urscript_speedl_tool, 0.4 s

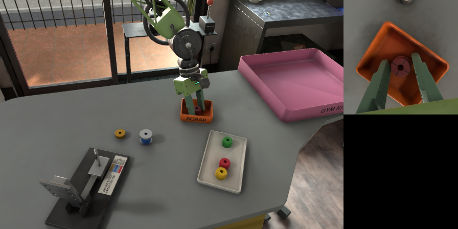R 118 603 672, 25 93 -26, -72 0 -69, 38. Base. Camera 613, 3 67 74, 100 -5 0

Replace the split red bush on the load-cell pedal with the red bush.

speedl(in_tool([0.010, 0.000, -0.026, 0.00, 0.00, 0.00]), a=5)
rq_move(165)
set_base([0.000, 0.000, 0.000])
